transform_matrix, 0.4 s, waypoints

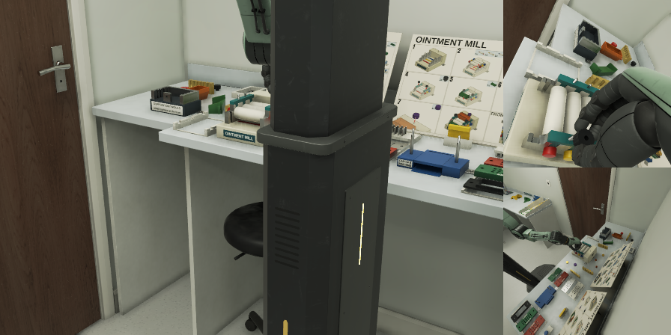R 344 -582 152, 0 -1 -100, 94 -35 1, 15, tips 19 39 148, 31 73 150, 8 73 149, -14 52 67. Base. Camera -538 823 533, 53 -77 -35, -82 -57 -1
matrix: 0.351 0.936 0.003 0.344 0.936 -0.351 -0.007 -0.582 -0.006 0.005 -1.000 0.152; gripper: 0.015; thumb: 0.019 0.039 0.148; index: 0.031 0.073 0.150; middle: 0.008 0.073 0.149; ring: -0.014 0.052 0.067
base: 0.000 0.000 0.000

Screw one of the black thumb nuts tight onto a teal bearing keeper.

matrix: 0.333 0.943 0.005 0.359 0.943 -0.333 0.004 -0.583 0.006 0.004 -1.000 0.146; gripper: 0.000; thumb: 0.020 0.053 0.144; index: 0.029 0.065 0.147; middle: 0.008 0.066 0.147; ring: -0.014 0.051 0.067
